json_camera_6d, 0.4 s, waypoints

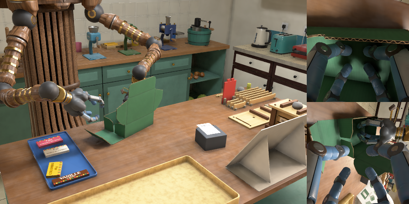R -287 36 1489, 52 29 80, 81 -46 -36, 57, tips 0 -38 179, 38 0 179, 0 38 179, -38 0 179. L -122 105 1747, -16 96 23, -8 -25 97, 43, tips 0 30 178, 31 0 179, 0 -32 179, -31 2 179. Base. Camera 807, 2 -92 -39
{"right": {"position": [-0.287, 0.036, 1.489], "rotation": [-0.268, -0.840, 0.472, 0.812, -0.461, -0.359], "gripper": 0.057, "thumb": [0.000, -0.038, 0.179], "index": [0.038, 0.000, 0.179], "middle": [0.000, 0.038, 0.179], "ring": [-0.038, 0.000, 0.179]}, "left": {"position": [-0.122, 0.105, 1.747], "rotation": [-0.983, -0.137, -0.119, -0.082, -0.249, 0.965], "gripper": 0.043, "thumb": [0.000, 0.030, 0.178], "index": [0.031, 0.000, 0.179], "middle": [0.000, -0.032, 0.179], "ring": [-0.031, 0.002, 0.179]}, "base": [0.000, 0.000, 0.000]}

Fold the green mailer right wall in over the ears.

{"right": {"position": [-0.325, 0.119, 1.476], "rotation": [-0.281, -0.850, 0.444, 0.798, -0.465, -0.384], "gripper": 0.057, "thumb": [0.000, -0.039, 0.179], "index": [0.037, 0.000, 0.179], "middle": [0.000, 0.038, 0.179], "ring": [-0.037, 0.000, 0.179]}, "left": {"position": [-0.123, 0.116, 1.754], "rotation": [-0.982, -0.146, -0.120, -0.082, -0.242, 0.967], "gripper": 0.053, "thumb": [0.000, 0.041, 0.182], "index": [0.031, 0.000, 0.178], "middle": [0.000, -0.032, 0.178], "ring": [-0.043, 0.005, 0.182]}, "base": [0.000, 0.000, 0.000]}
